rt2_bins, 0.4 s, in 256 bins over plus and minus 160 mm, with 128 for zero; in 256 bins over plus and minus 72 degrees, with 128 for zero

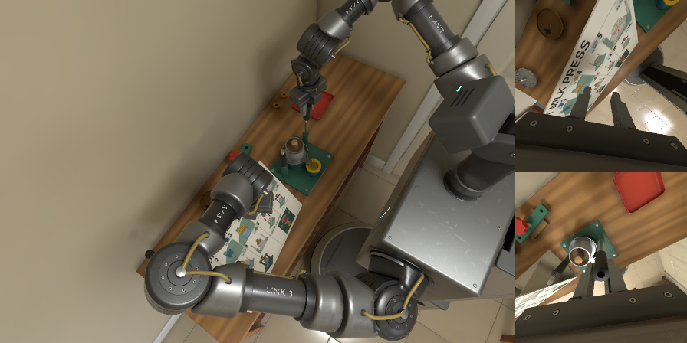R 484 -185 1116, 0 0 -100, -31 -95 0, 23. L 425 200 1132, 0 0 -100, -89 -45 0, 35. Base. Camera 191 359 1993, 32 -28 -91, -82 -56 -11

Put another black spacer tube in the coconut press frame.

0 127 128 120 128 128 128 215 128 128 128 128 128 128 173 128 128 128
